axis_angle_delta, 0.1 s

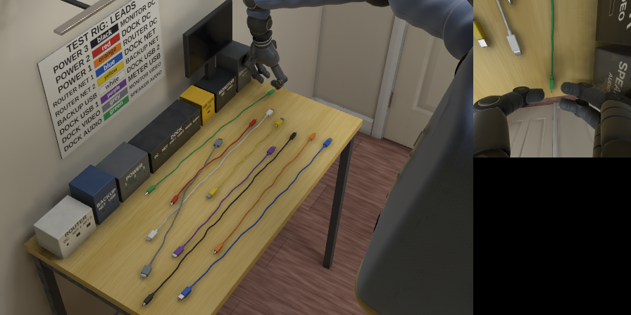R 840 -713 53, -6 -20 -98, 97 -24 -1, 25, tips 0 -24 159, 15 24 161, -15 23 160. Base. Camera -13 810 1370, 39 -61 -69, -84 -55 0

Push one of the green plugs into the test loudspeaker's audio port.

position: -0.1 -0.1 -1.5; rotation: 0.45 -0.53 0.72 0.7; gripper: 2.5; thumb: 0.0 -0.1 0.0; index: 0.0 0.0 0.0; middle: 0.0 0.1 0.0
base: 0.0 0.0 0.0
